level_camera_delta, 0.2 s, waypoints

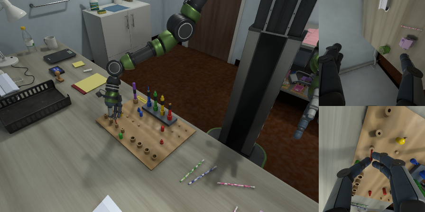R -220 682 728, 0 100 0, 29 0 96, 0, tips 0 -9 146, 12 8 148, -12 7 147. L 366 369 352, -52 51 -69, 31 86 41, 126, tips 0 75 145, 12 -74 147, -12 -74 147. Base. Camera 775, 0 65 76, 100 1 0

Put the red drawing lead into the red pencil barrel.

R500499500t500502499i500498498m500498499 L500500500 B500500500
